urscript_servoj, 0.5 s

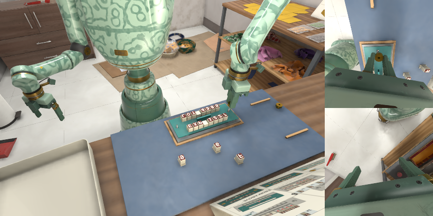R joints 6 -1 12 101 134 127 123, 365 -303 2, 0 0 -100, 0 100 0, 110. L joints 23 96 -66 119 -128 54 128, 243 463 85, 0 0 -100, 95 30 0, 22. Torso joints 375. Base. Camera 829 348 585, -70 -19 -69, -22 97 -5
servoj([0.0988, -0.0177, 0.2110, 1.7651, 2.3410, 2.2081, 2.1452]) # right
rq_move(0) # right
servoj([0.3935, 1.6668, -1.1449, 2.0838, -2.2309, 0.9427, 2.2409]) # left
rq_move(203) # left
set_torso([0.375])
set_base([0.000, 0.000, 0.0000])

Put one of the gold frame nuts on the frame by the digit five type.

servoj([0.3859, 1.6619, -1.1559, 2.0835, -2.2401, 0.9212, 2.2510]) # left
rq_move(217) # left
set_base([0.000, 0.000, 0.0003])
